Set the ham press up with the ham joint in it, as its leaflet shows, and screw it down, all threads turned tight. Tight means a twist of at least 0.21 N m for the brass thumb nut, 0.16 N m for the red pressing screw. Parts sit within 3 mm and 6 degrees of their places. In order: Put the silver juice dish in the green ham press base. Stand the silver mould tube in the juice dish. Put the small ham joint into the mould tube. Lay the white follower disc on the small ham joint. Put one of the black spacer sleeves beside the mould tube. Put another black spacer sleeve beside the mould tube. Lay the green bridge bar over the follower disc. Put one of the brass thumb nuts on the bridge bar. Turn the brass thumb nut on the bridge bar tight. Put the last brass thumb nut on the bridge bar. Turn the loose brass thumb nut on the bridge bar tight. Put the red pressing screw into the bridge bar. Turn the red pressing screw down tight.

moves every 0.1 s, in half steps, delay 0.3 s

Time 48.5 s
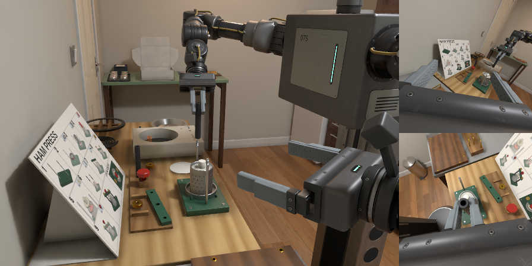C520 R500571481505571430400500493017e495509591 L523549351430507571571492570110e627559333

R500534500
R502552499
R501572502
R498586501
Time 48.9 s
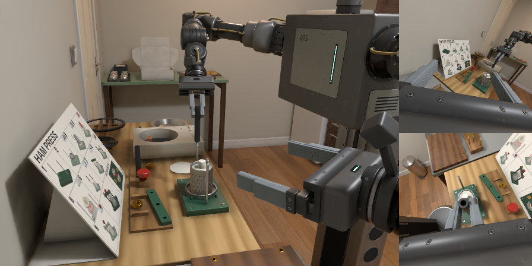C520 R499574481505572430400500493017e495511591 L523549351430507571571492570110e627559333

R500596503e498564494
R500596500e496558490
R501592502
R501582502
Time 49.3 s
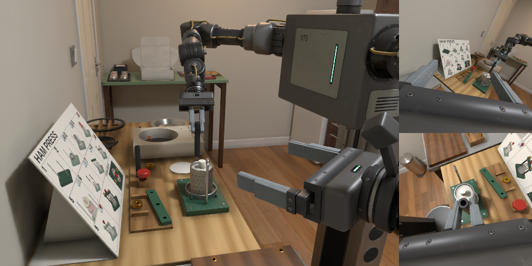C520 R500590481506572431400501493017e494523590 L523549351430507571571492570110e627559333

R501558502
R500536500
R500516500
hold
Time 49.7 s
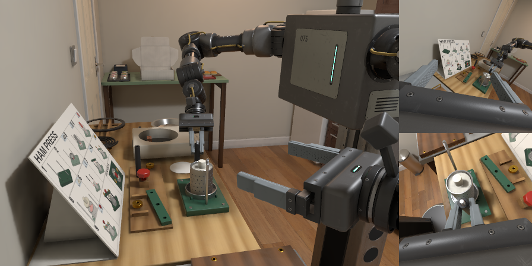C520 R500606481505572430400500493017e494533588 L523549351430507571571491570110e627559333

hold
R498500501500500500513
hold
hold
hold
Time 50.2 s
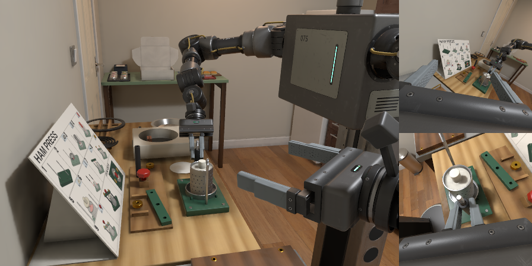C520 R500608481505572430400500493017e494534588 L523549351430507571571492570110e627559333

R501498502
R501488513
R497474527500502500500
R488462550500508500500
